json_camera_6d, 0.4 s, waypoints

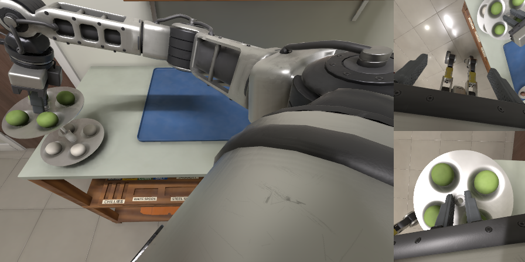R -390 -65 422, -44 66 61, -30 -75 58, 20. L -395 -55 102, 0 62 79, 63 -61 48, 110. Base. Head -51 52. Camera 480, 0 -62 -79
{"right": {"position": [-0.390, -0.065, 0.422], "rotation": [-0.845, -0.070, -0.530, -0.304, -0.752, 0.585], "gripper": 0.020}, "left": {"position": [-0.395, -0.055, 0.102], "rotation": [-0.777, -0.497, 0.386, 0.629, -0.612, 0.479], "gripper": 0.110}, "base": [0.000, 0.000, 0.000], "head": [-0.890, 0.908]}

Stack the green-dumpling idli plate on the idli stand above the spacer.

{"right": {"position": [-0.396, -0.057, 0.432], "rotation": [-0.840, -0.066, -0.538, -0.316, -0.748, 0.584], "gripper": 0.000}, "left": {"position": [-0.394, -0.056, 0.101], "rotation": [-0.777, -0.497, 0.386, 0.629, -0.612, 0.479], "gripper": 0.110}, "base": [0.000, 0.000, 0.000], "head": [-0.893, 0.906]}
